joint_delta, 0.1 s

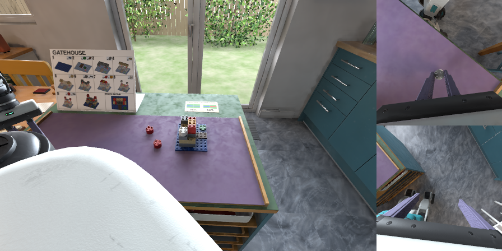R joints 134 55 -95 105 -57 112 -125, 360 -270 347, 0 0 -100, 0 -100 0, 128. L joints 88 134 -97 76 -78 94 -145, -5 677 67, 2 -25 -97, -100 -7 0, 30. Torso joints 306. Base. Head 48 41. Camera 126 62 503, 51 56 -66, 74 -67 0

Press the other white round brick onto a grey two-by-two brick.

L498491539583511509632490 B500500500 E500500
